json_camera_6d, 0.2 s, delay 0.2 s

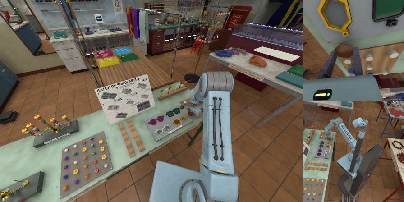R 318 88 848, 0 69 72, -49 -63 60, 42. Base. Head 15 46. Camera 713, 0 -70 -72
{"arm": {"position": [0.318, 0.088, 0.848], "rotation": [-0.874, 0.351, -0.336, -0.486, -0.632, 0.604], "gripper": 0.042}, "base": [0.000, 0.000, 0.000], "head": [0.258, 0.802]}

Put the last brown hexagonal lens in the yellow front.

{"arm": {"position": [0.256, 0.113, 0.831], "rotation": [-0.874, 0.349, -0.339, -0.487, -0.630, 0.605], "gripper": 0.038}, "base": [0.000, 0.000, 0.000], "head": [0.256, 0.802]}
